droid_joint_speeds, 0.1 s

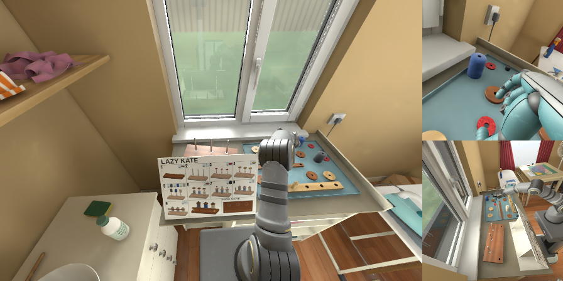R joints 9 50 -32 80 2 16 70, 574 -345 101, 42 2 -91, 7 -100 1, 31, tips 13 9 91, 13 70 91, 5 37 62. Torso joints 588. Base. Camera 22 153 716, 72 -5 -69, -6 -100 0

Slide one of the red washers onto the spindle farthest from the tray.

[0.37, 0.43, 0.20, -0.29, 0.07, -0.24, -0.10, 0.61, 0.000, 0.000, 0.000, 0.000, 0.000, 0.000, 0.000, 0.000, 0.000, 0.000, 0.000, 0.000, 0.00]
